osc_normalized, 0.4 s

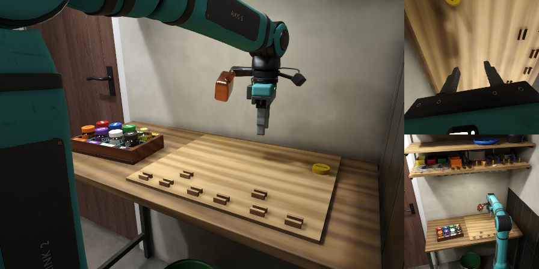R 615 -127 123, 0 0 -100, -100 -9 0, 55. Camera -65 -295 331, 84 44 -31, 46 -89 -2

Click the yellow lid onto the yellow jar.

[0.089, -0.576, -0.063, 0.000, 0.000, 0.000, -0.01]
